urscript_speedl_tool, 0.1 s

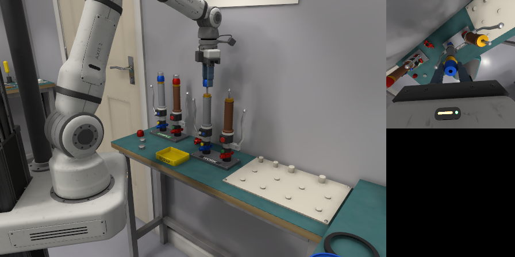R 53 207 1042, -1 100 0, 33 0 -94, 33. Camera 499, 0 35 94, 100 0 0

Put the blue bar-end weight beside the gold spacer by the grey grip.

speedl(in_tool([0.000, 0.001, 0.079, 0.00, 0.00, 0.00]), a=5)
rq_move(202)
